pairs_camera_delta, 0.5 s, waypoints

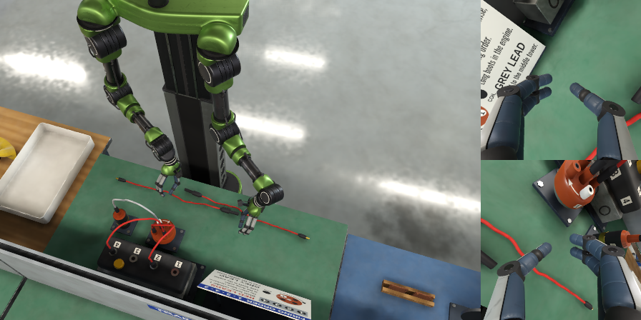R -330 143 1957, -23 93 29, -72 4 -69, 27, tips 0 -23 146, 12 22 146, -12 21 146. L 8 293 1881, -46 83 31, -21 -44 87, 27, tips 0 23 145, 12 -21 146, -12 -22 146. Base. Camera 1852, 0 -52 -85

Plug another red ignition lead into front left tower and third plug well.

R: position x=+106 y=-3 z=+46 rotation rx=+26.7 ry=-22.2 rz=+1.6 grip=+1 thumb thumb_x=+0 thumb_y=+0 thumb_z=+0 index index_x=+0 index_y=+0 index_z=+0 middle middle_x=+0 middle_y=+0 middle_z=+0 | L: position x=+207 y=+14 z=+23 rotation rx=+0.4 ry=+32.6 rz=-5.2 grip=+1 thumb thumb_x=+0 thumb_y=+0 thumb_z=+0 index index_x=+0 index_y=+0 index_z=+0 middle middle_x=+0 middle_y=+0 middle_z=+0 | base forward=+0 left=+0 turn_left=+0.0
